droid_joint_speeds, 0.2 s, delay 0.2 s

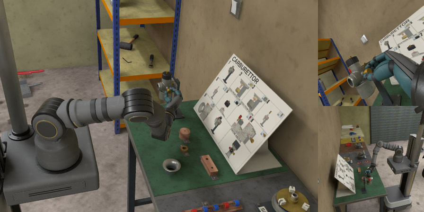R joints 24 68 38 103 113 65 -108, 524 254 160, 0 100 0, 94 0 35, 11, tips 12 26 105, 20 49 106, 6 51 106. Torso joints 577. Base. Camera 89 -865 903, 27 78 -56, 95 -29 6

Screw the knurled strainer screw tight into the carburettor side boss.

[0.32, -0.30, 0.48, -0.03, -1.03, -1.41, 2.58, 1.00, 0.009, 0.011, -0.003, -0.003, -0.006, -0.003, -0.002, -0.007, -0.004, -0.001, 0.000, 0.000, 0.00]
